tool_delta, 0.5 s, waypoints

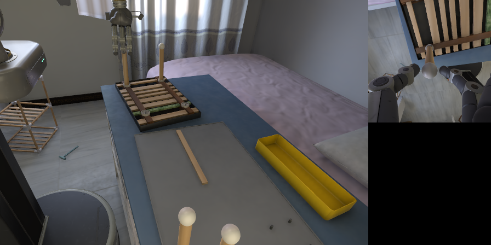R -272 342 1097, 0 100 0, 20 0 -98, 41, tips 0 -33 176, 30 125 157, 0 31 178, -30 124 157. Base. Camera 1366, 4 57 82, 100 -7 0

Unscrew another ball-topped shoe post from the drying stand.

R499501499500500498474t500506499i500500500m500492500r500499500 B500500500
